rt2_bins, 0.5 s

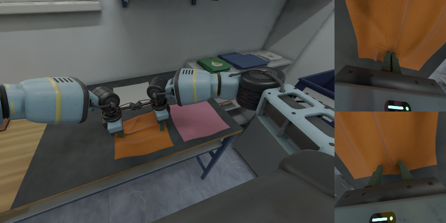R 556 -110 15, -1 0 -100, 100 2 -1, 45. L 555 76 13, 0 1 -100, -100 -3 0, 2. Base. Head -18 45. Camera 186 -25 483, 67 -22 -71, -31 -95 0

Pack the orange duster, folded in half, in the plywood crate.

0 128 128 124 128 128 128 152 128 128 128 128 128 128 251 128 128 128 128 128
